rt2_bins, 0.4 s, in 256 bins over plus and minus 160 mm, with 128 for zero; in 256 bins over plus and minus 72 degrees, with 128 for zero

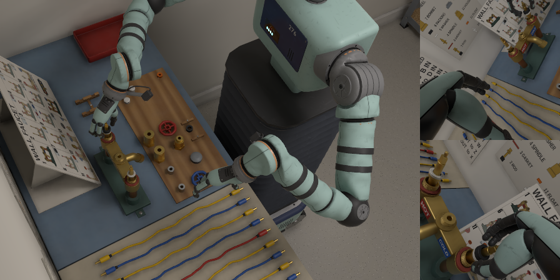R 567 -65 180, 0 -2 -100, 94 35 0, 33, tips 12 14 105, 20 59 105, 5 60 105. L 410 254 245, 0 0 -100, -94 34 0, 81, tips 13 10 103, 18 -89 104, 3 -90 105. Base. Camera 813 695 1458, -32 -40 -86, -86 50 9

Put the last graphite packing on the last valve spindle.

0 128 128 130 128 128 128 145 129 130 128 128 128 128 128 128 128 128 128 128 128 128 128 0 128 128 128 128 128 128 128 128 128 128 128 128
